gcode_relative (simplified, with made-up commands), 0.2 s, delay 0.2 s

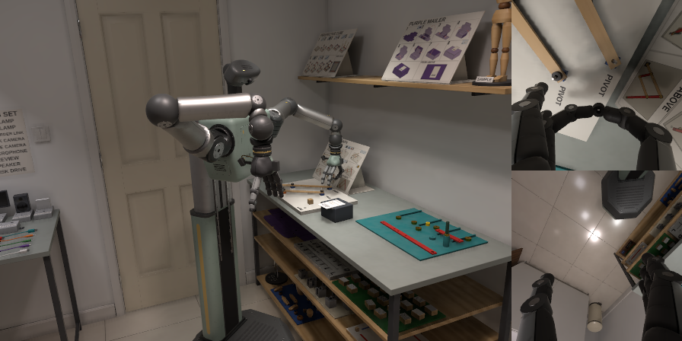R 379 -346 351, 0 -1 -100, 0 100 -1, 126, tips 0 -75 145, 23 74 147, 0 74 147, -23 74 147. L 220 696 97, -1 -3 -100, 34 94 -3, 11, tips 0 17 128, 23 -78 145, 0 -11 130, -23 -77 145. Base. Camera 1032 -1422 800, -51 81 -27, 85 52 -5

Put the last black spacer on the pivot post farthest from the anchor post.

T1 G91 G1 X-0.6 Y0.0 Z0.2
T2 G91 G1 X-16.9 Y14.0 Z-3.7 A0.0 B0.1 C-5.7 S0.0
